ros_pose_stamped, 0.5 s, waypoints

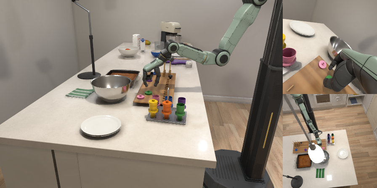R 665 253 116, -1 1 -100, 98 21 -1, 20, tips 20 29 148, 20 84 150, 8 52 89, -13 49 80. Base. Camera 496 1556 588, 16 -91 -38, -98 -17 0
pose: {position: {x: 0.6652, y: 0.2527, z: 0.1162}, orientation: {x: -0.629, y: -0.777, z: 0.001, w: 0.006}}
gripper: {position: 0.0198}
thumb: {thumb_x: 0.0197, thumb_y: 0.0290, thumb_z: 0.1483}
index: {index_x: 0.0203, index_y: 0.0836, index_z: 0.1500}
middle: {middle_x: 0.0083, middle_y: 0.0523, middle_z: 0.0892}
ring: {ring_x: -0.0133, ring_y: 0.0488, ring_z: 0.0799}
base: {forward: 0.0000, left: 0.0000, turn_left: 0.000}

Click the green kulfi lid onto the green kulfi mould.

pose: {position: {x: 0.6850, y: 0.2120, z: 0.0904}, orientation: {x: -0.669, y: -0.743, z: -0.001, w: -0.001}}
gripper: {position: 0.0199}
thumb: {thumb_x: 0.0193, thumb_y: 0.0293, thumb_z: 0.1482}
index: {index_x: 0.0202, index_y: 0.0837, index_z: 0.1500}
middle: {middle_x: 0.0083, middle_y: 0.0523, middle_z: 0.0893}
ring: {ring_x: -0.0132, ring_y: 0.0488, ring_z: 0.0800}
